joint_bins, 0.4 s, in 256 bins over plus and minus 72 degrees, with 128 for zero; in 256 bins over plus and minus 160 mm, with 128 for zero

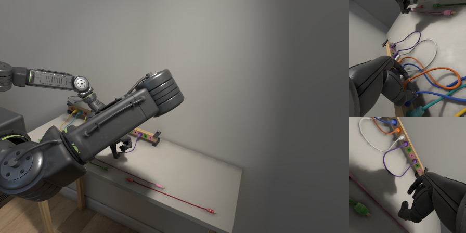R joints 122 31 -142 133 50 -71 104, 444 -184 56, -1 -32 -95, 100 -1 0, 10, tips 15 23 90, 14 56 91, 5 37 62, -8 34 55, -18 33 50. L joints 85 23 -99 64 122 -50 -67, 612 40 32, 15 -2 -99, 1 100 -2, 3, tips 16 -27 90, 16 -48 91, 5 -38 53, -9 -36 47, -19 -35 43. Torso joints 639. Base. Camera -144 -527 647, 84 23 -50, 35 -92 16

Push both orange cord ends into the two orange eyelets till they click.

129 128 128 128 128 128 128 33 128 128 128 128 128 128 128 128 128 128 128 128 128 128 128 135 140 115 157 111 157 141 33 129 131 128 127 125 128 128 128 128 128 128 128 128 128 128 127 128 128 128
